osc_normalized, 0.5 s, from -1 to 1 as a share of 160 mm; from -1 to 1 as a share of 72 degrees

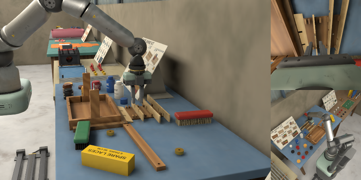R 594 -240 65, 0 0 -100, 100 0 0, 22. Base. Camera 289 -1325 441, 25 93 -28, 96 -26 0

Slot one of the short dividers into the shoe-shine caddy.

[0.001, 0.000, -0.114, 0.000, 0.000, 0.000, 0.59, 0.000, 0.000, 0.000]
